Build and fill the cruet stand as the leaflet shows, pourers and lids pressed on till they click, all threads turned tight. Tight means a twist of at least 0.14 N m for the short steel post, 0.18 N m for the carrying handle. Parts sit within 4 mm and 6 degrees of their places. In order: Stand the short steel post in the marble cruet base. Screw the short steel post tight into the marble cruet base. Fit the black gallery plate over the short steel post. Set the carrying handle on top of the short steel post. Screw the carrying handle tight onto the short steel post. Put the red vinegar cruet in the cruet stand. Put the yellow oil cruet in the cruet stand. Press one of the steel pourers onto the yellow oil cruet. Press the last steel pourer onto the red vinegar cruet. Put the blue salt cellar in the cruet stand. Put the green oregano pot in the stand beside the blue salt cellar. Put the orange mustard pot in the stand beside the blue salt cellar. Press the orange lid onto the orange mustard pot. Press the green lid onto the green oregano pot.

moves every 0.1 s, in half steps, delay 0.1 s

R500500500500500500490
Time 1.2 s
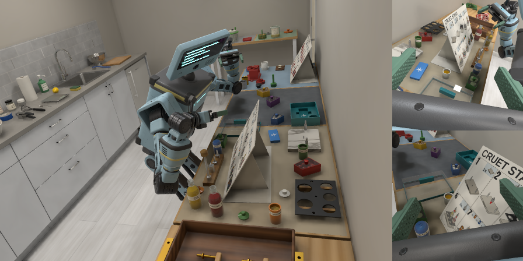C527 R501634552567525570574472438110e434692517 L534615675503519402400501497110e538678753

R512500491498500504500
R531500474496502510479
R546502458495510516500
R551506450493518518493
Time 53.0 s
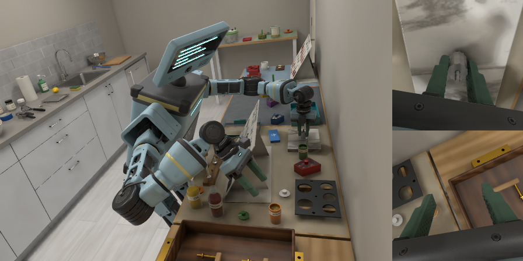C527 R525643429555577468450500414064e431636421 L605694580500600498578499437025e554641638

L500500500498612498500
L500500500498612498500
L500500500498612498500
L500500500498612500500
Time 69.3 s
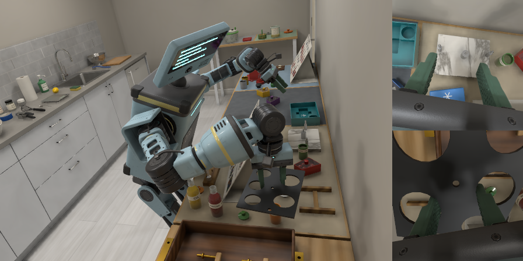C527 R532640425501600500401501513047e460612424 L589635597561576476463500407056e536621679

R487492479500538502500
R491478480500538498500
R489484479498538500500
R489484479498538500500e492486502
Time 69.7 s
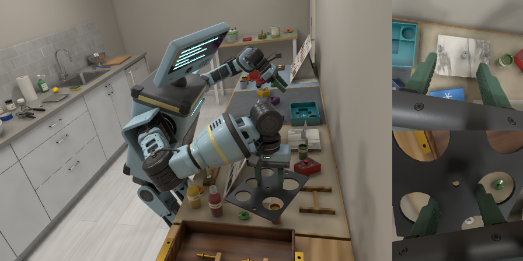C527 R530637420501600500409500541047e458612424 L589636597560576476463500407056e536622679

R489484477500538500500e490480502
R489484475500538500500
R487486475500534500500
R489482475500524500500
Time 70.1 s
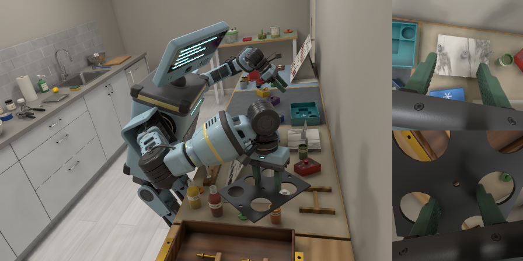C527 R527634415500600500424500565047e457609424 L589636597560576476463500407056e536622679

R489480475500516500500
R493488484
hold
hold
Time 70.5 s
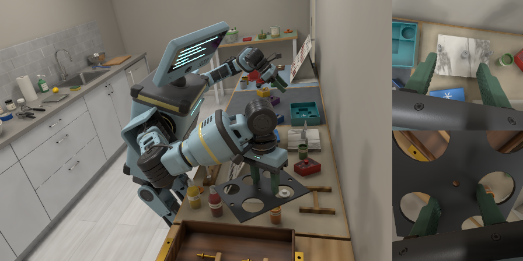C527 R525631411501600500431500572047e456608424 L589636597560576476463500407056e536622679

hold
hold
R500498500 B500502500
B500504501
B500506501
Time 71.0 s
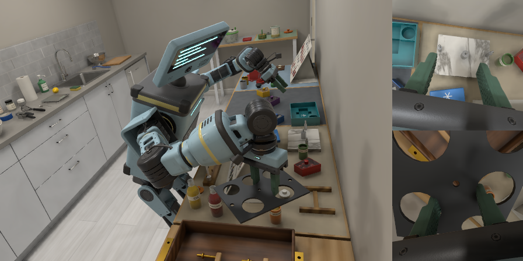C527 R526631412500600500431500572047e457608425 L589636598560576476463500407056e536622680

B501508502
B501510502
B501512503
B500514503
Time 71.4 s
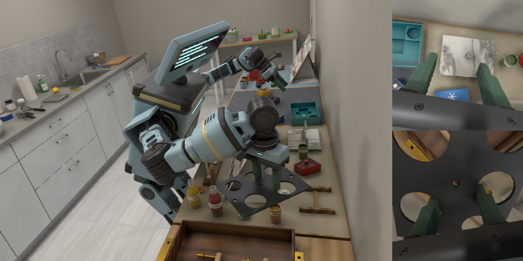C527 R528631416500600500430500572047e459608429 L591636603561576477464500407056e537622684

B500515503
B501517504
B501519504
B501521505
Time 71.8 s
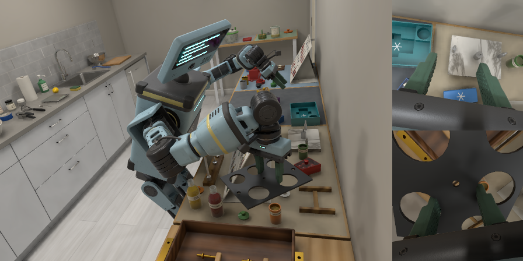C527 R532631424500600500429500571047e463608436 L592636611561576477465500406056e538622692

B501523505
B502525505
B502526505
B501527506
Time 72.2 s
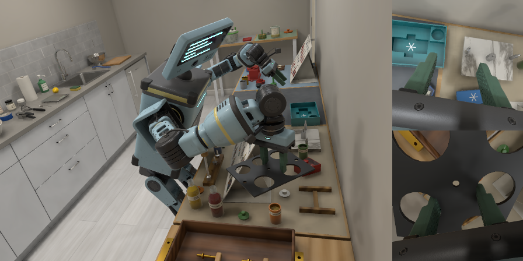C527 R538631435500600500428500570047e468608446 L595636623561576478466500406056e540622703

B501529507
B501530507
B502532507
B502533507
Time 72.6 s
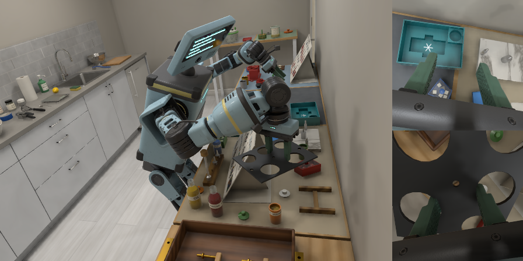C527 R544631450500600500427500568047e475608459 L598636639562576479468500405056e541622718

B502534507
B502535507
B502537508
B501537508
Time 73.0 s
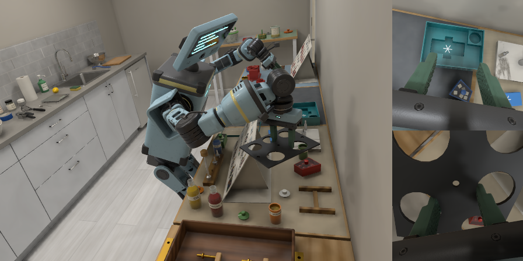C527 R552631466500600500425500567047e482608474 L601636656562576481470500405056e542622734

B501538508
B502539508
B502540509
B502540509
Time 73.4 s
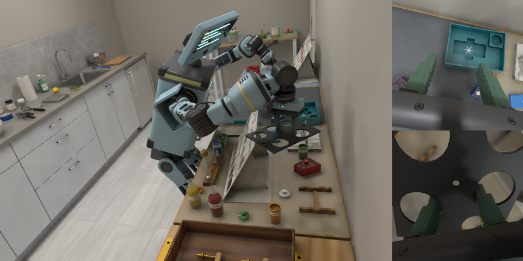C527 R560631485500600500424500565047e490608491 L604636676562576482473500404056e543622753

B502540509
B502540509
B502541509
B502542509
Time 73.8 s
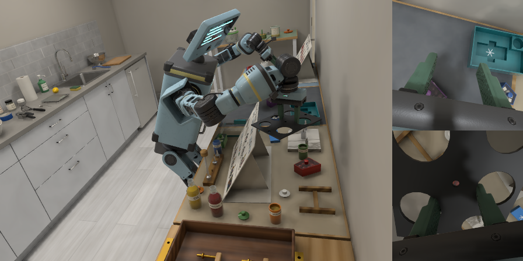C527 R568631504500600500422500563047e498608509 L607636697563576484475500403056e544622772

B502542509
B502541509
B502541508
B502541508
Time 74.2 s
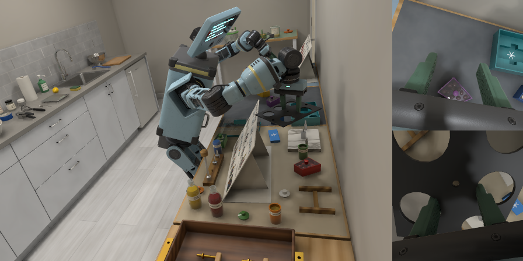C527 R575631525500600500420500561047e505608527 L609636719563576486478500403056e544622791

B502540509
B502540509
B502540509
B502539508
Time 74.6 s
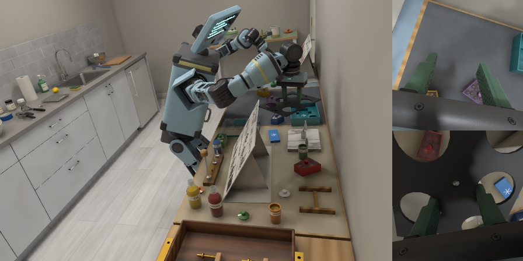C527 R582631545500600500419500558047e511608545 L611636739564576487480500402056e544622810

B502538508
B502538508
B501537508
B501536508
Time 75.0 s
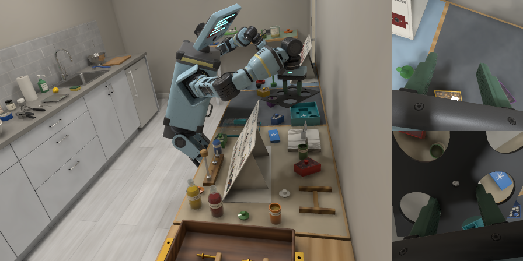C527 R587631564500600500417500556047e517608562 L612636759564576489483500402056e543622828

B502534508
B502533507
B502532507
B501531507
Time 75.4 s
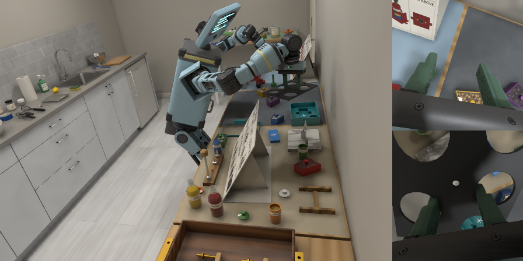C527 R592631580500600500416500555047e522608578 L612636776564576490485500401056e542622844

B501530507
B501529506
B502527505
B502525505
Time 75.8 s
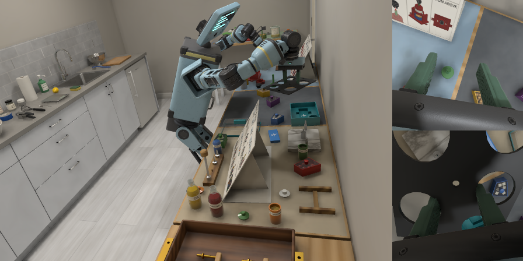C527 R596631595500600500415500553047e526608591 L612636791564576491487500401056e541622858

B501523505
B501521505
B501520504
B501518504
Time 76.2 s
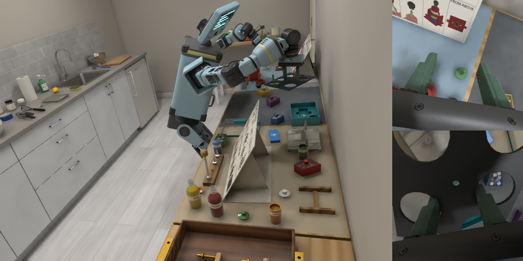C527 R598631606500600500414500552047e528608601 L612636802565576492488500401056e540622868

B501517504
B501515503
B501513502
B500510502
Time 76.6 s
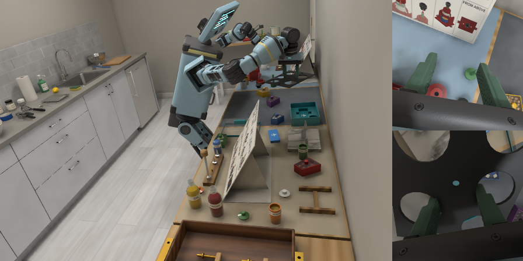C527 R600631614500600500414500551047e530608608 L612636810565576493489500401056e539622875

B500508502
B500506502
B500505501
hold
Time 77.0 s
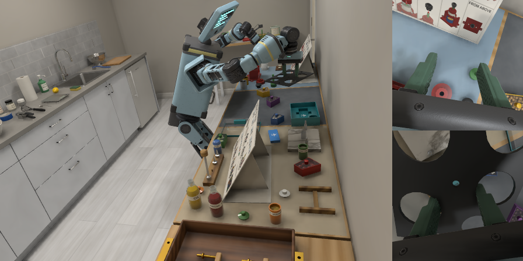C527 R601631617500600500414500551047e531608611 L612636814565576493489500401056e538622878

hold
hold
R499518482500498500500
R496536466500494500500
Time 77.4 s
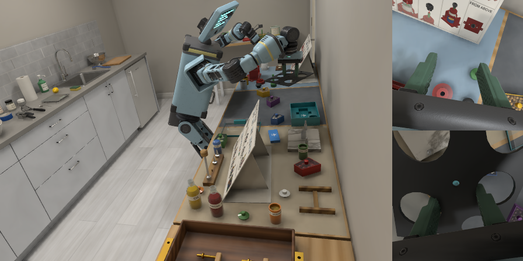C527 R601632616501600500413500550047e530609611 L612636814565576493489500401056e538622878

R491550447500486500500
R489556433500478500500
R486558423500472500500
R482556421498468500500
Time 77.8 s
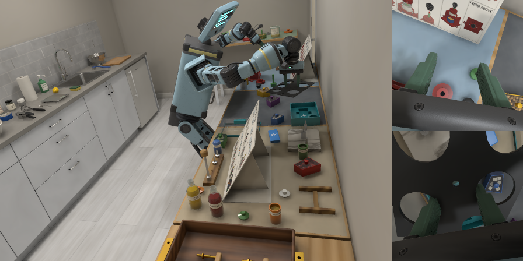C527 R598644603500600501407500537047e526614607 L612636814565576493489500401056e538622878

R480550417498466500500
R478546415498466500500
R474542413498466498500
R472538415500466498500
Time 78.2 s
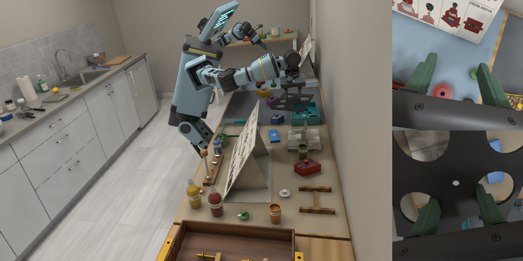C527 R594655585501600499401501512047e521618605 L612636814565576493489500401056e538622878

R472534419500470500500
R474532427498474500500
R481532445498480500500
R488528465500486500500
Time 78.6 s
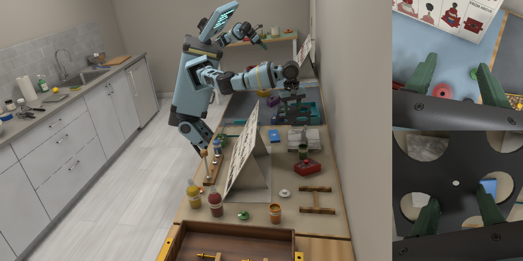C527 R588662569502600499400501493047e520620604 L612636814565576493489500401056e538622878

R495516484
hold
hold
hold
hold
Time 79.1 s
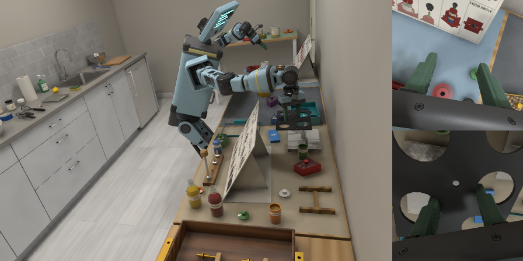C527 R587664567502600499401502490047e520620604 L612636814565576493489500401056e539622878

R515514515
R532530532
R548544548
R557552557500502500500e529506515
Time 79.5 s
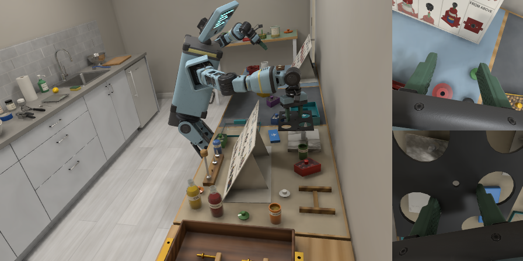C527 R593670573502600499401501490047e523622606 L612636814565576493489500401056e538622878

R557558559500502498500
R551558553500502498500
R532554536
R517544517
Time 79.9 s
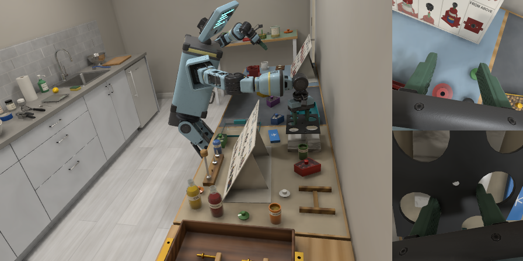C527 R604682583502600499400502491047e530625609 L612636814565576493489500401056e538622878

R506526504
R500508502
hold
hold
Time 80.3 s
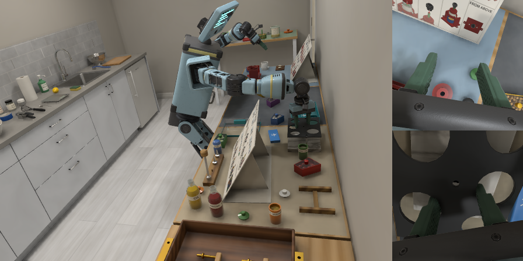C527 R605685584502600500400502492047e531626609 L612636814565576493489500401056e538622878

hold
R500500498
R500502498
R500508500500500498500
R498510500
